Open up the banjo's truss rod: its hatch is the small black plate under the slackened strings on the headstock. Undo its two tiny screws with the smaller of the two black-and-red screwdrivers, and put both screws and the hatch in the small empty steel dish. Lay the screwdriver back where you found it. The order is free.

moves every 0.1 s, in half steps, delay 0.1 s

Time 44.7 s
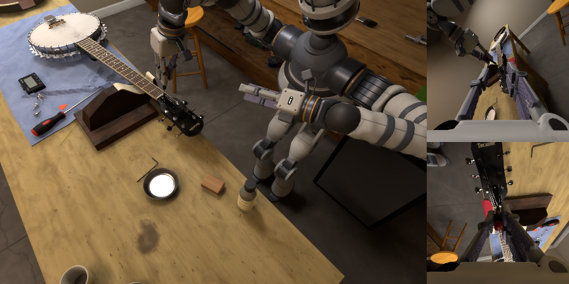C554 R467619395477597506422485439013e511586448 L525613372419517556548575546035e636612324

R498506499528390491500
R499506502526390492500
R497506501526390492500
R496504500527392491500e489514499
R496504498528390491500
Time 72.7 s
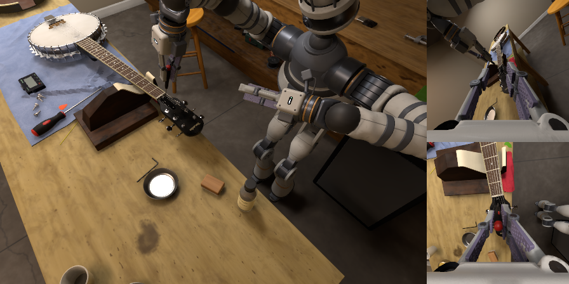C554 R468617393477597506584517551013e509590445 L524613372419517556548575546035e636612324

R513506491475604506500e504496500
R513506491475608506500e505498498
R511504490475608506500
R511502490475608506500
R511506490475606506500
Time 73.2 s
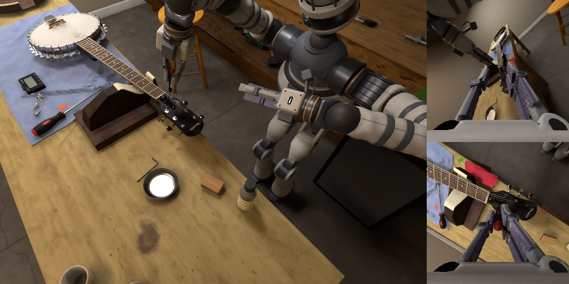C554 R472618391477597506587523455013e510589444 L524613372419517556547575546035e637612324

R511506490475606506500
R509506491475608506500
R509506491475608506500e504500502
R507504495475606506500e501500503
R504504495475608506500e505498504
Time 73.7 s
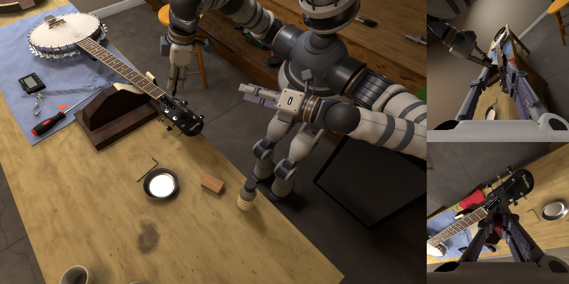C554 R474620389478597506519511402013e512588443 L524613372419517556548575546035e636612324

R504506495475608506500
R504502495474608508500
R503506499475606506500
R500502500475606506500
R500502500475606506500e502498496
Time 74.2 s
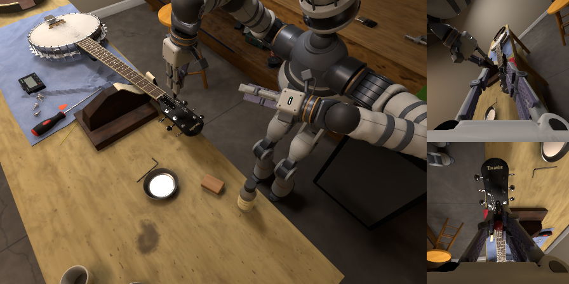C554 R475621388478597506429488431013e514586443 L524613372419517556548575546035e636612324

R499500497477606507500
R497500501478598505500
R499498502485564504500
R500500500495526502500
hold
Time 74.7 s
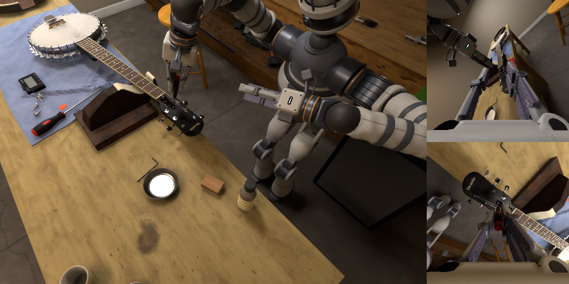C554 R475621388478597505403478511013e516585442 L524613372419517556548575546035e636612324

hold
R500504500
R497508501
R497510501
R499510502500494500500
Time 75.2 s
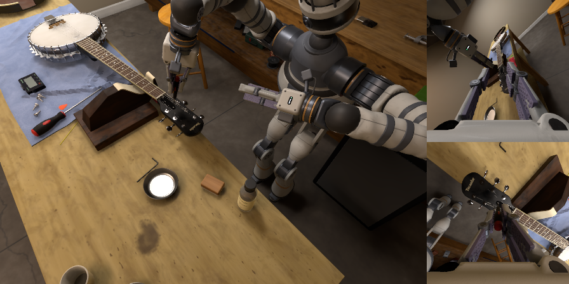C554 R475622388478597506403478513013e516586442 L524613372419517556548575546035e636612324

R500508500510456498500
R500508500520416494500
R497506501524396492500e485510504
R496506503524392492500
R496506503524390492500
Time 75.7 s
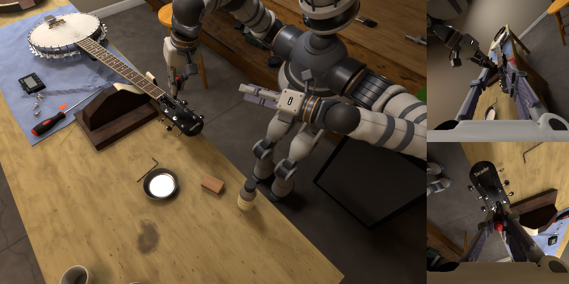C554 R475622388477597506413482454013e514586443 L525614372419517556548575546035e636612324

R497506501526388492500
R498506499528388493500e486512502
R497506501526390492500
R497506501526390492500
R497506501526392492500
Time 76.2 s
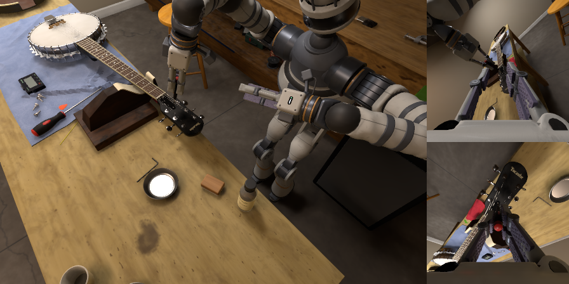C554 R475622388478597505493504400013e512587444 L525613372419517556547575546035e636612324

R497506501526392492500
R497506501526390492500e488510501
R497506501526390492500
R496506500526390492500
R496506500526390492500
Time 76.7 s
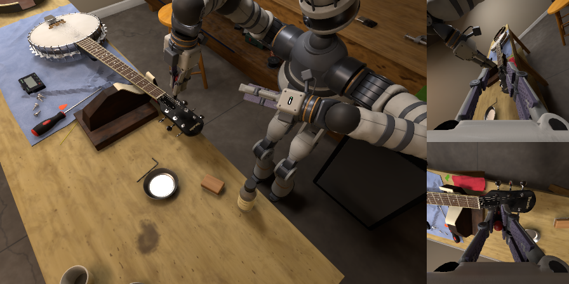C554 R475622388477597506578522442013e510589445 L525613372419517556548575546035e636612324

R496506500526390492500e489512499
R496506498526390492500
R496506498526390492500
R498506499525390494500
R498506499525390494500
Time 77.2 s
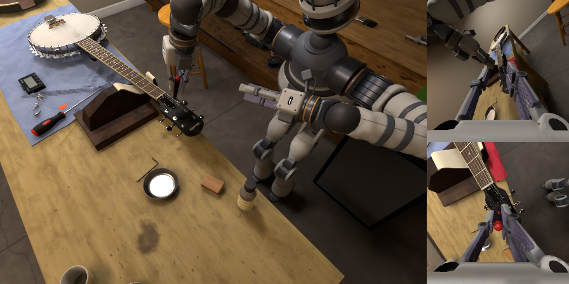C554 R474622388478597506590518540013e509591444 L525613372419517556547575546035e636612324

R496506498526390492500e493512497
R496506498526390492500
R498506499525390494500
R498506499523392493500
R498506499524390492500
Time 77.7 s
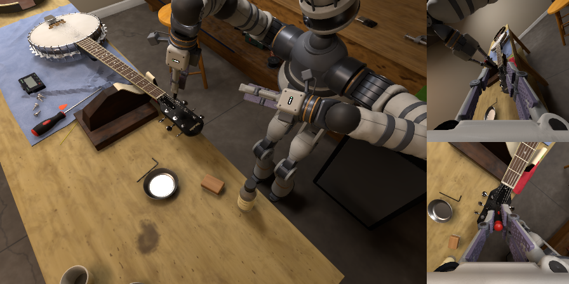C554 R475622388477597506525500597013e508592443 L525613372419517556548575546035e636612324

R498506499526390492500
R499506497526390492500
R498506499523398493500
R500500500513434495500
R500496500504482497500
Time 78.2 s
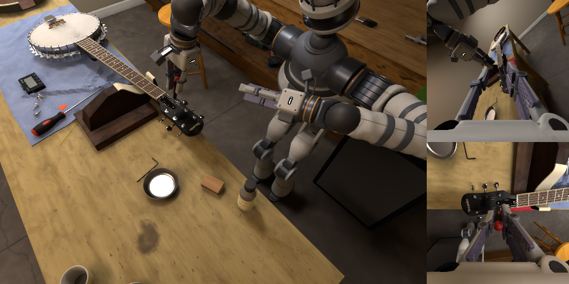C554 R475622388478597506430480569013e508592443 L525613372419517556547575546035e636612324

R500494500490540502500
R501496498482584505500
R500498500477604507500
R498500499477606507500e502502501
R497500501475606506500
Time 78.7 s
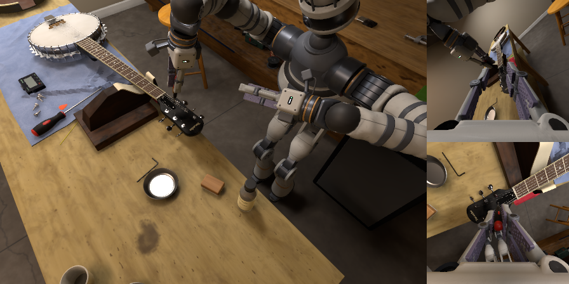C554 R475621388478597506469487594013e509591443 L524613372419517556547575546035e636612324

R499502502475608506500
R500500500477608507500
R502500501477608507500
R502500501475608506500e501496503
R499500502475608506500
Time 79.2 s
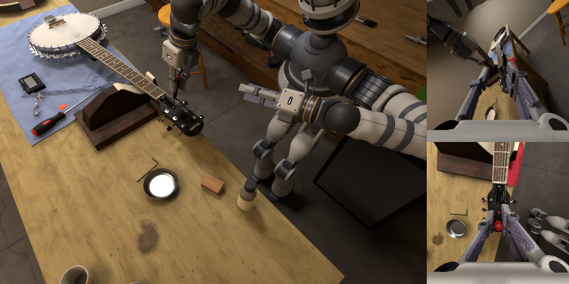C554 R475621388478597506569511571013e510590443 L524613372419517556547575546035e636612324

R499502502475608506500
R500500500475608506500
R502500501475608506500e501496503
R502500501475608506500
R502502501477608507500
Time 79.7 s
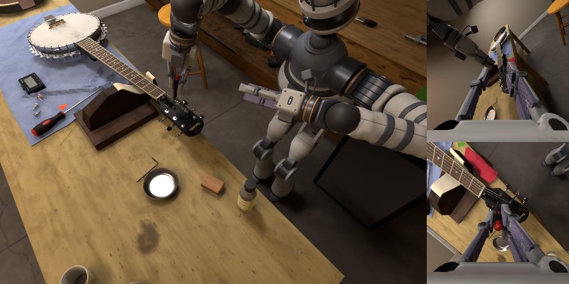C554 R475621388478597506595523478013e511589444 L524613372419517556547575546035e636612324

R501500498477608507500
R500500500475608506500
R500500500475606506500e502498501
R502500501475606506500
R500502500475608506500
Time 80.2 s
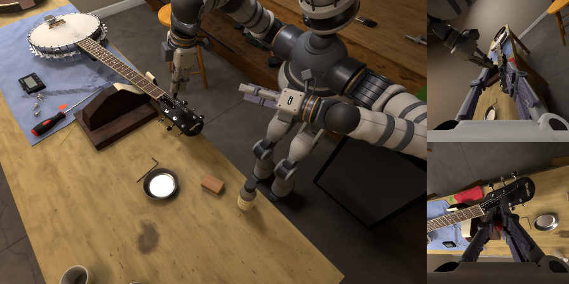C554 R475621388478597506531513406013e513587443 L524613372419517556548575546035e636612324

R500500500475608506500
R500500500475608506500
R500498500475608506500e505496498
R502500496477608507500
R499500497477608507500
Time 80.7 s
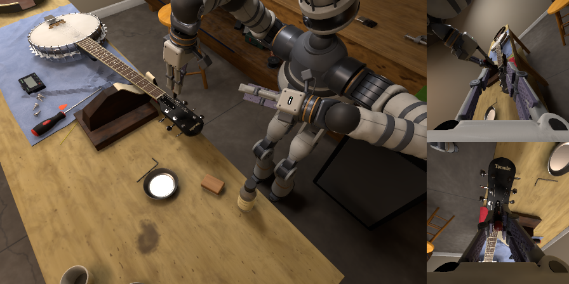C554 R475621388478597505445492417013e515586443 L524613372419517556548575546035e636612324

R501500498476608508500
R500500500474608508500e506492501
R500500500477600507500
R500500500485562504500
R500500500495524502500
